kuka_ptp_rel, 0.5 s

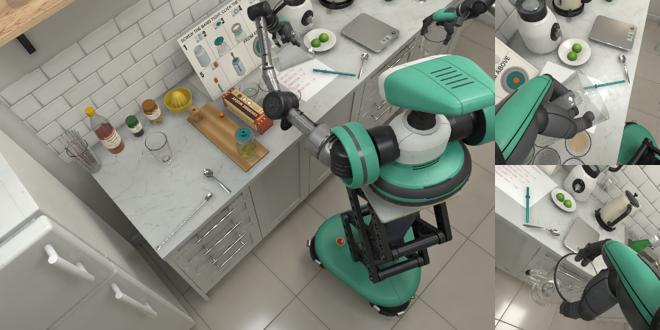R joints 67 91 -40 119 98 -71 5, 431 -328 1131, 1 0 -100, 91 42 1, 73, tips 15 4 124, 23 93 126, 6 92 125, -10 43 56, -22 42 50. L joints 87 25 -35 53 78 -107 13, 579 174 1167, -50 -32 -80, -84 42 35, 0, tips 30 -39 122, 20 -33 77, 6 -34 76, -9 -31 73, -45 -70 99. Torso joints 282. Base. Camera -498 570 2229, 52 -5 -85, -30 -95 -12

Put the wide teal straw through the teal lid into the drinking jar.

R: PTP_REL {A1 0.59, A2 -0.60, A3 0.74, A4 -0.53, A5 0.19, A6 -1.40, A7 0.05}
R: GRIP(58.7)
L: PTP_REL {A1 -2.16, A2 1.14, A3 1.98, A4 4.31, A5 1.09, A6 1.37, A7 4.03}
L: SET_index({index_x 3.4, index_y 0.9, index_z 0.0})
L: SET_ring({ring_x 0.6, ring_y -0.6, ring_z 0.6})
